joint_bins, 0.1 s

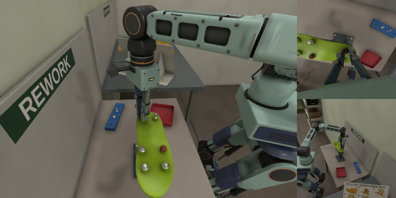R joints -79 70 -93 99 70 89 112, 467 231 232, 0 0 -100, 74 -67 0, 17. Torso joints 364. Base. Camera 345 608 576, 21 -78 -58, -96 -28 2

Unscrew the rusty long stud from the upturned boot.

128 125 130 130 127 125 86 22 128 128 128 128
